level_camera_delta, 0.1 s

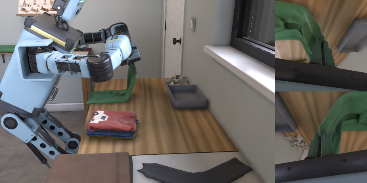R -21 422 1400, 26 91 34, -96 29 -5, 4. L -35 420 1543, 30 91 -31, 95 -29 5, 4. Base. Camera 602, 0 36 93, 100 0 0

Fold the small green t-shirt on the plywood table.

R477494498500500496496 L477493499500500496502 B500500500
